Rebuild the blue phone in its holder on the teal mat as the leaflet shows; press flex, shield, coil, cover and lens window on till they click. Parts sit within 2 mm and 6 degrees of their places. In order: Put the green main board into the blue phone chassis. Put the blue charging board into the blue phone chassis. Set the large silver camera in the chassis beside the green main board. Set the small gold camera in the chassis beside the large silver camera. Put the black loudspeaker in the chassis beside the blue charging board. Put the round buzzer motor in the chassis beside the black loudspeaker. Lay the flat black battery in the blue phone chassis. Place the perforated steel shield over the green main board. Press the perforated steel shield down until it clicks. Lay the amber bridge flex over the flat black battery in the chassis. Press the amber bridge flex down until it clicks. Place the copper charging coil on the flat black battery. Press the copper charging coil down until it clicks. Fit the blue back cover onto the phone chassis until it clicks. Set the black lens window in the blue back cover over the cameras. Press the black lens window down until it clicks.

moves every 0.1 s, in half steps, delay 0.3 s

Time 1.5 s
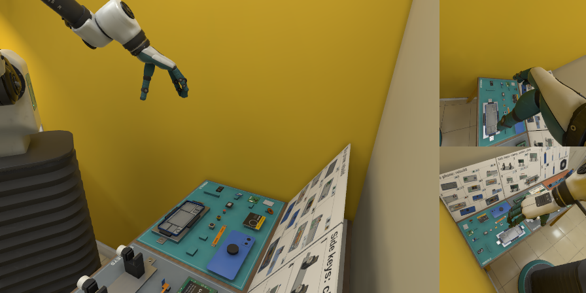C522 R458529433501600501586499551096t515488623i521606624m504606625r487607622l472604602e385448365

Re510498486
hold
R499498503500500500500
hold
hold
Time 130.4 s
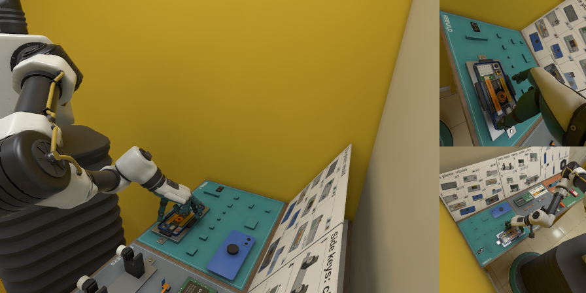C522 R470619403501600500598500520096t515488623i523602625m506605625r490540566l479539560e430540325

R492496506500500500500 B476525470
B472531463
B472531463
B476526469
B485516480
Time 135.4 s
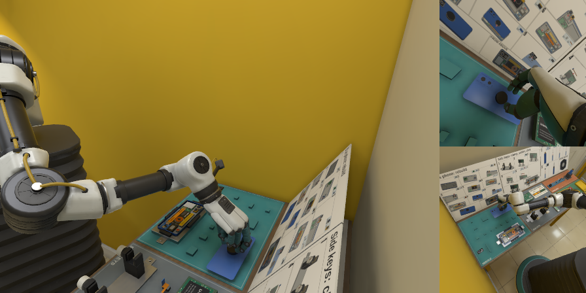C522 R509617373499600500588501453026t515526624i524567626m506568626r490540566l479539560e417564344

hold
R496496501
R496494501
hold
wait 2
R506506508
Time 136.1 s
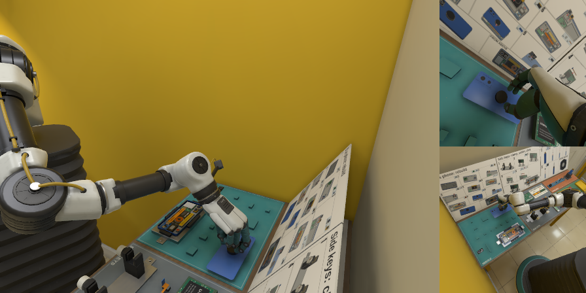C522 R509616373500600500588500453026t515526624i524567626m506568626r490540566l479539560e416563343

R508516516
R507520517
R503516512
R501510504
hold
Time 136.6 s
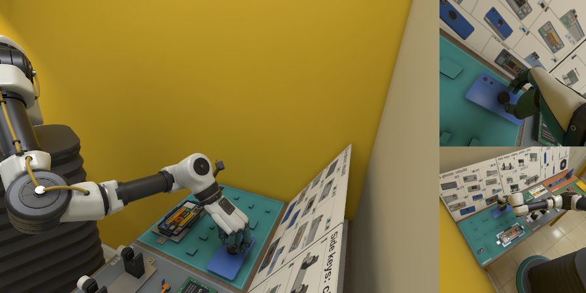C522 R510619375499600500588500453026t515526624i524567626m506568626r490540566l479539560e416568348

R498500501
hold
Rt500506500i500494500m500494500
Rt500501500
Ri500499500m500494500
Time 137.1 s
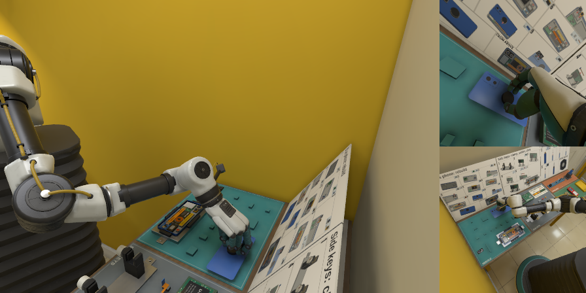C522 R510621376500600500588500453026t515526624i524567626m506568626r490540566l479539560e416570350

R498498501t500507498i500497498m500498498r500500499l500500499
Rt501511498m500498498r500500497l500500498
Rt501509498i499496499l501500497
R498496501t501506499m500497499r500500497
R498492501t501505499i499498500m499496499r500500497l501501498
R498486501t501507498i500497499m499495498l500500498
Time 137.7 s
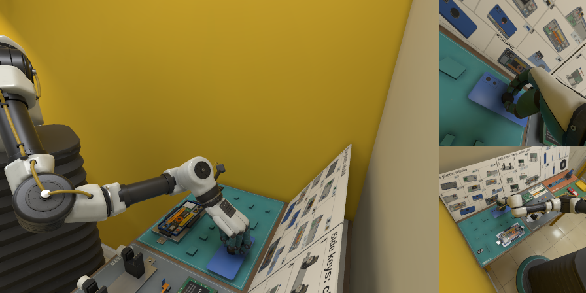C522 R510621375500600500588500453017t515531624i524562625m507564625r490540565l478539559e416570350

R499476503t501508498r500500497l500500498
R499476503t500507498m500496498l500500498
Rr500501497l501501498
R498494501l501501498
Rr500501498l500501498
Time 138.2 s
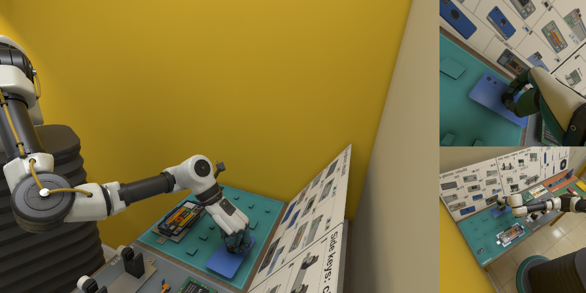C522 R510618376500600500588500453014t515532624i524561624m506563625r490540560l479539555e417568348

hold
R496494505
R481488518r499501499l500501499
R460482537
R439482556502500499500
R425484568r500501499
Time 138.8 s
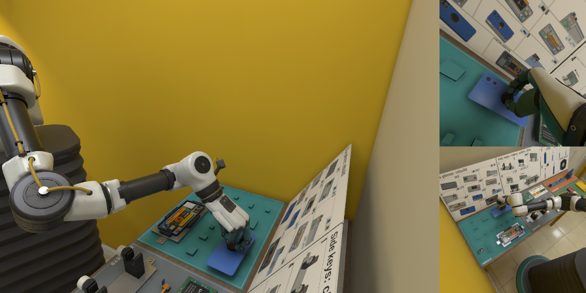C522 R510617376500600500588500453014t515532624i524561624m506564625r490541557l479541552e416567347

R420488574t501509497i499497499m500495498
R415490577t501510497i499496499m500494498
R416494579t501511497
R417496578501498502500
R424498573
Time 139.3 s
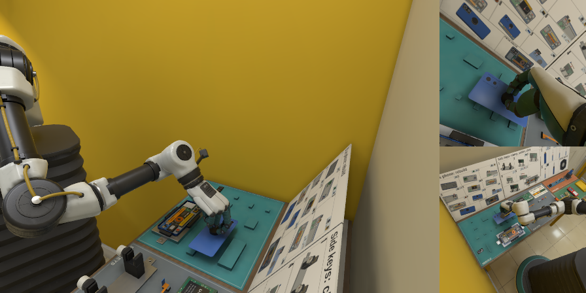C522 R496614388501600501588500453014t515533624i524561624m506564625r490542556l478542551e410573350

R431500566
R445506551
R460510537500500500500t501509497i499497499m500495498
R479508519t501506498i500498499m500496498
hold
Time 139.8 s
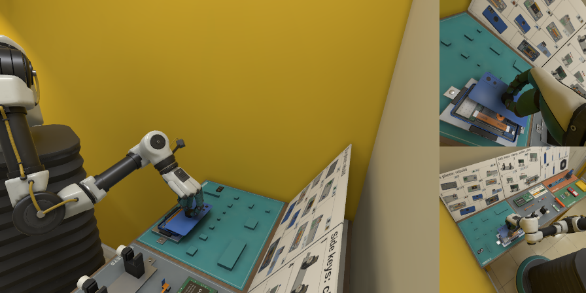C522 R475614407500600501588500453014t515533624i523561625m506564625r490543556l478542551e391592374

hold
hold
hold
R498502504500498500500
R498506504
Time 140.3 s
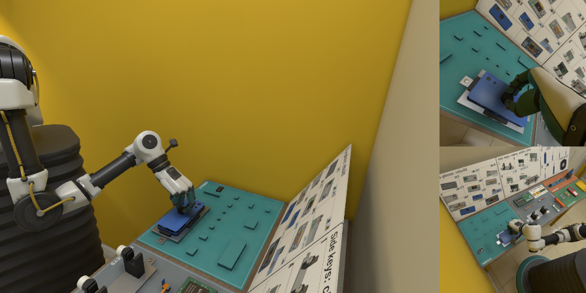C522 R472615410500600501588500453015t516532624i524561624m506564625r490543556l478542551e387593377

R498508501
R498508501
R498508501
R499510503
R499510503
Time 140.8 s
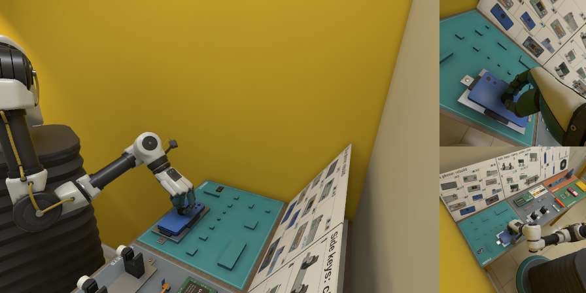C522 R472617410500600501589500454015t516532624i524561624m506564625r490543556l478542551e386593377

R498514501t501509497i499497499m500495498
R498518501t501510497i499496499m500494498
R498520501t501511497
R498524501
R498528501
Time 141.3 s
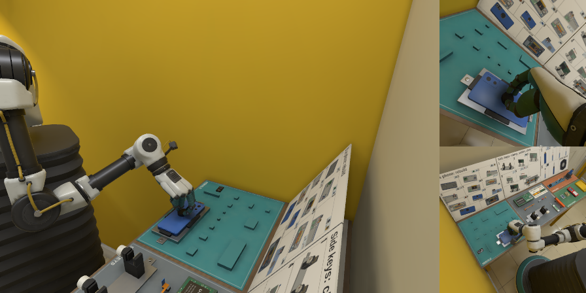C522 R472618410501600502589500454015t515532624i524561624m506564625r490543556l478542551e386593377

hold
hold
R498516501
R498506501
R498500501t501507498i500499500m500496499r500499502l500499501
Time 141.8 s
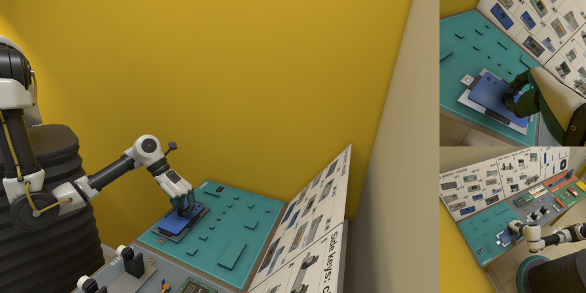C522 R472618410502600502589499454015t515532623i523561624m506564625r490543556l478542551e386593377

R498496501t500499500i500504501m500501500r500498506l500499503
R497494502t500495500i500507501m500504500l501498507
Rt500494501i500508501m500505500l501499504
R498492504t500495501m500503501r500500502l500500502
R498488501i500501500r500500502l500500502
